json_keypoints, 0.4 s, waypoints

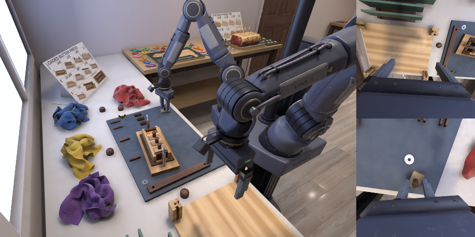R 313 -425 843, 0 0 -100, 26 -96 0, 34. L 471 250 1064, 0 0 -100, 0 -100 0, 110. Base. Camera 743 493 1486, -40 -71 -58, -88 48 2
{"right": {"points": [313.0, -424.9, 963.1, 306.0, -398.8, 843.1, 320.3, -451.1, 843.1]}, "left": {"points": [471.3, 249.8, 1184.2, 471.2, 184.9, 1064.2, 471.1, 314.9, 1064.3]}, "base": [0.0, 0.0, 0.000]}

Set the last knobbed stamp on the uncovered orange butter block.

{"right": {"points": [313.7, -425.5, 963.4, 310.3, -414.9, 843.4, 315.9, -435.3, 843.4]}, "left": {"points": [471.0, 249.7, 1184.3, 471.0, 184.8, 1064.3, 470.9, 314.8, 1064.3]}, "base": [-0.2, 0.0, 0.001]}
